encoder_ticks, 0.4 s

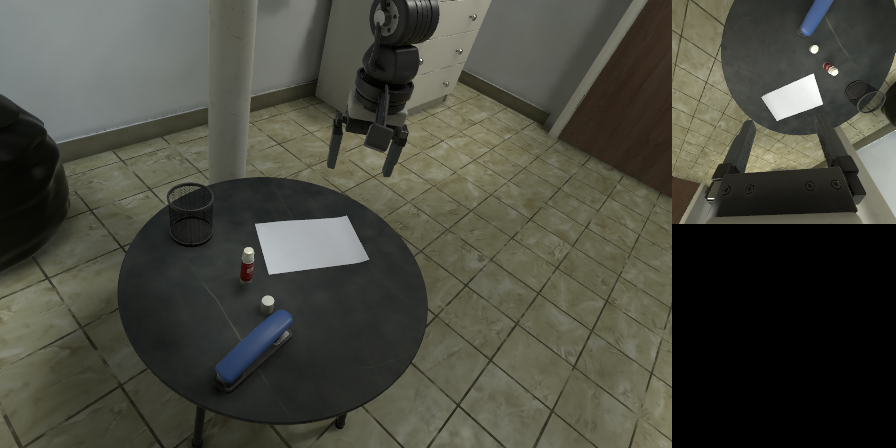R joints -39 70 103 0 8 38, 407 237 316, 0 0 -100, 0 -100 0, 68. Camera 872 125 620, -73 16 -66, 3 98 21
1609,2841,3218,2049,2133,2486,68

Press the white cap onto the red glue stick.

1655,2959,3157,2031,2035,2395,64
